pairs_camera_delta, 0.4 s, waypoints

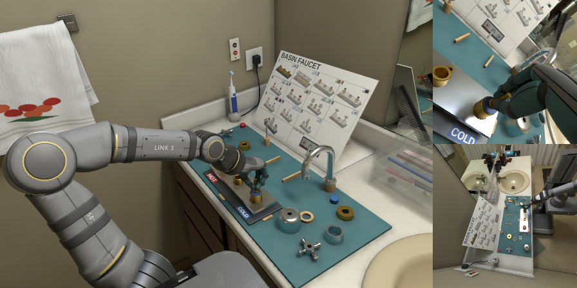R 100 106 807, 17 78 60, 90 -38 24, 0, tips 13 33 104, 20 46 106, 5 44 104. Base. Camera 630, -11 -83 -54

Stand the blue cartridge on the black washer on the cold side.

position x=+0 y=+0 z=+0 grip=+19 thumb thumb_x=+0 thumb_y=-9 thumb_z=+1 index index_x=+0 index_y=+9 index_z=+0 middle middle_x=+0 middle_y=+11 middle_z=+1 | base forward=+0 left=+0 turn_left=+0.0
